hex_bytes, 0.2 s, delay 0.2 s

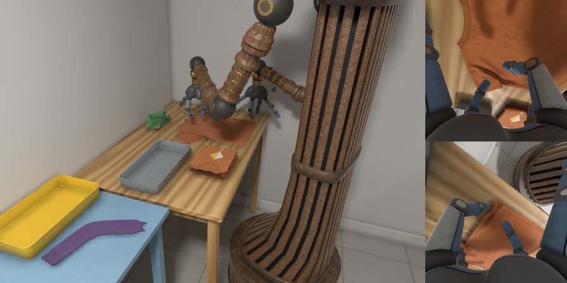R 264 712 1704, 0 100 0, -50 0 -87, 50, tips 0 -35 179, 146 0 157, 0 35 179, -146 0 157. L -73 680 1603, 0 100 0, 70 1 71, 49, tips 0 34 179, 146 0 157, 0 -35 179, -146 0 158. Base. Camera 1580, 1 47 88, 100 -2 0

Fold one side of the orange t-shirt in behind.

8088287FA800800800BE68008008008008008008008008008008008007FE7FB7FF800800800BEF8008008008008008008008008008008008008057F2800
